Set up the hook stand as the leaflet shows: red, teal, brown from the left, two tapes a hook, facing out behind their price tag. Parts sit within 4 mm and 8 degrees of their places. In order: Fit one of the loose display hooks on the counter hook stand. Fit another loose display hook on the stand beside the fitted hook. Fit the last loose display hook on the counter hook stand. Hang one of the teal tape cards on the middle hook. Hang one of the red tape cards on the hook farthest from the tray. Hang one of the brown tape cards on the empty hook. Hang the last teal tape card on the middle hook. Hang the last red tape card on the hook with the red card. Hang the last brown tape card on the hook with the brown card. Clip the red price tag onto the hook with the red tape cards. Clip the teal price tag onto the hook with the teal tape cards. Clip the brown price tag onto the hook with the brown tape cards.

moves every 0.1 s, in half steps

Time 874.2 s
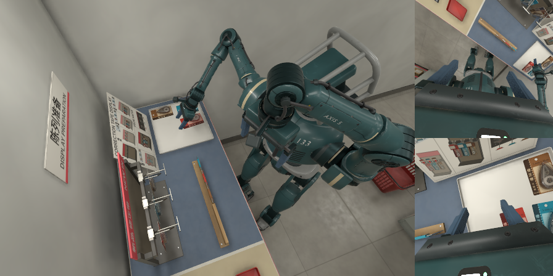C556 R460749445451585483474505596072e529655495 L535626327500600499436501577110e601607318

R523518601510500472500e485424463
R521520597511500474500e490458476
R521522602510500475500e506494499
R525524606510498475500e516516514
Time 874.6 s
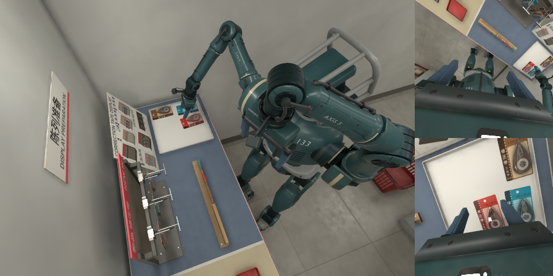C556 R464753467469594489475503597072e528645490 L535626326500600500436501577110e601607318

R529526604510498475500e516526519
R528530598510498475500
R528534598510500472500
R523534585510500472500
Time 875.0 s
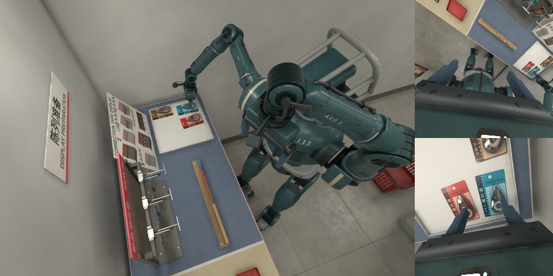C556 R470760489488599495474501597072e529651493 L535626327500600500436501577110e601607318

R516526557509500478500
R509514527506498486500
R505506511
hold
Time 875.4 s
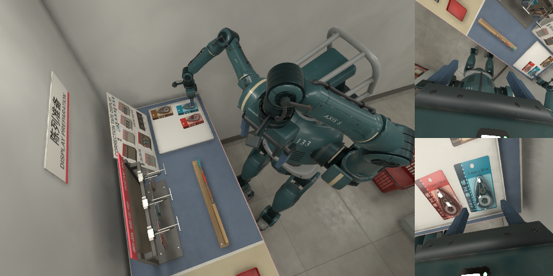C556 R473764497500600499474500596072e525655493 L535626327500600500436501577110e601607318

R500500500502500499500
hold
hold
hold
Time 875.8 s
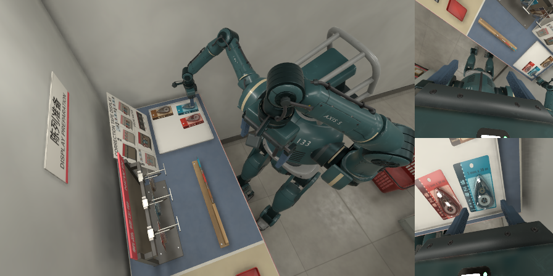C556 R473764498500600500474500596072e525655493 L535626327500600499436501577110e601607318

R498516501500502500497
R498534501
R498544501498500501497
R498544501
